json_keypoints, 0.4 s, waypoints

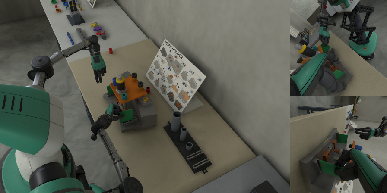R 440 225 127, 83 0 -56, 0 100 -1, 0, tips 15 39 124, 24 54 126, 6 54 125, -10 43 56, -22 42 51. L 418 526 173, 0 1 -100, 18 98 1, 60, tips 15 -9 124, 24 -85 125, 6 -84 125, -10 -40 66, -21 -39 59. Base. Camera 184 -558 1168, 31 60 -74, 89 -46 -1
{"right": {"points": [340.8, 225.4, 195.0, 440.0, 215.1, 127.6, 439.9, 235.1, 127.4], "thumb": [15.1, 39.4, 124.1], "index": [23.6, 53.9, 125.6], "middle": [5.8, 54.0, 125.2], "ring": [-9.9, 43.2, 56.0], "little": [-21.7, 41.6, 50.7]}, "left": {"points": [417.8, 525.0, 293.4, 425.0, 565.0, 173.6, 410.9, 486.3, 173.2], "thumb": [14.8, -9.4, 124.4], "index": [23.5, -84.5, 125.0], "middle": [6.2, -84.2, 125.2], "ring": [-9.7, -40.1, 66.1], "little": [-21.0, -39.0, 59.4]}, "base": [0.0, 0.0, 0.000]}

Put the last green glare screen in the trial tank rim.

{"right": {"points": [346.8, 225.6, 193.2, 446.2, 215.4, 126.0, 446.1, 236.0, 126.0], "thumb": [18.4, 59.4, 116.1], "index": [21.1, 41.9, 120.7], "middle": [5.2, 44.1, 120.1], "ring": [-10.1, 42.7, 55.6], "little": [-21.2, 41.2, 51.5]}, "left": {"points": [417.7, 524.9, 293.2, 424.8, 564.6, 173.4, 410.9, 486.3, 173.0], "thumb": [14.9, -9.7, 124.4], "index": [23.5, -84.7, 125.0], "middle": [6.1, -84.0, 124.9], "ring": [-9.8, -40.4, 65.7], "little": [-20.9, -39.6, 58.6]}}
